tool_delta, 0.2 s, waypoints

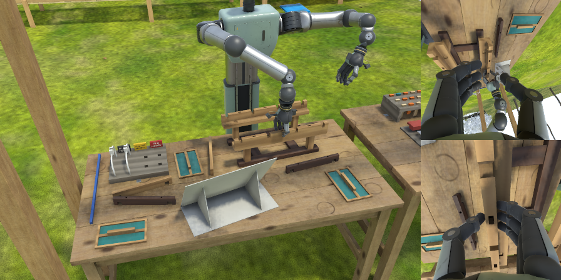R 309 1068 1514, -3 100 8, -23 -9 97, 19, tips 0 -19 144, 23 18 146, 0 18 146, -23 18 146. L 638 870 1656, -44 82 -37, 24 -29 -93, 33, tips 0 26 145, 23 -25 146, 0 -25 146, -23 -25 147. Base. Camera 1251, -3 59 81, 100 6 0

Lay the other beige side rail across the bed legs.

R500500498500500500505t500497500i500504500m500503500r500503500 L499501502500500500500t500500500i500500500m500500500r500500500 B500500500
